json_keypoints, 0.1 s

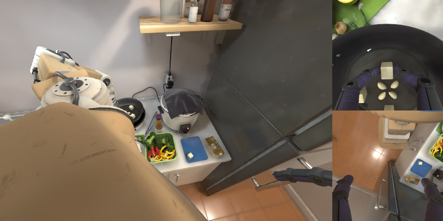R 261 -83 473, 0 0 -100, 0 100 0, 126, tips 0 -74 146, 0 74 147. L 82 669 89, -1 -1 -100, -44 90 0, 18, tips 0 17 146, 0 -18 146. Base. Head 54 47. Camera 59 69 702, 40 55 -73, 81 -58 0
{"right": {"points": [260.8, -83.1, 593.0, 260.7, -156.5, 473.2, 260.6, -10.4, 472.8], "thumb": [0.0, -74.4, 146.1], "index": [0.0, 73.7, 146.7]}, "left": {"points": [82.6, 669.8, 209.3, 73.5, 686.0, 89.2, 90.2, 651.7, 89.4], "thumb": [0.0, 16.6, 145.9], "index": [0.0, -18.1, 146.2]}, "base": [0.0, 0.0, 0.000], "head": [0.950, 0.819]}

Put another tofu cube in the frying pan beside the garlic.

{"right": {"points": [260.1, -83.4, 593.1, 260.1, -156.7, 473.3, 260.1, -10.6, 473.0], "index": [0.0, 73.6, 146.8]}, "left": {"points": [81.9, 668.6, 203.4, 76.7, 678.4, 83.3, 87.0, 657.6, 83.4], "thumb": [0.0, 13.2, 144.5], "index": [0.0, -12.2, 144.4]}, "head": [0.949, 0.818]}
